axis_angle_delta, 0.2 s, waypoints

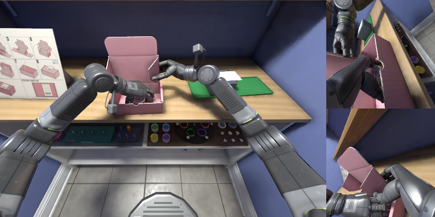R 602 40 979, -16 94 -31, 98 18 4, 37, tips 15 19 124, 21 71 126, 4 71 125, -12 71 122, -28 74 109. L 549 112 864, 33 8 -94, -28 96 -1, 96, tips 15 12 122, 21 -106 124, 4 -106 125, -13 -107 122, -28 -105 102. Base. Head 0 40. Camera 155 0 1267, 66 0 -75, 0 -100 0

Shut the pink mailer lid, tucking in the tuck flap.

right position: 0.5 0.9 -0.3; rotation: 0.32 -0.01 -0.95 4.3; gripper: 3.4; thumb: 0.0 -0.3 0.0; index: 0.0 -0.6 0.0; middle: 0.0 -0.6 0.0; ring: 0.0 -0.5 0.0; little: 0.0 -0.6 0.0
left position: 0.0 0.1 -0.5; rotation: 0.80 0.60 0.00 0.8; thumb: 0.2 -0.4 0.1; index: 0.2 0.1 0.0; middle: 0.0 0.1 0.0; ring: 0.0 0.1 0.0; little: 0.0 0.0 0.0
base: 0.0 0.0 0.0
head: 0.2 -0.2
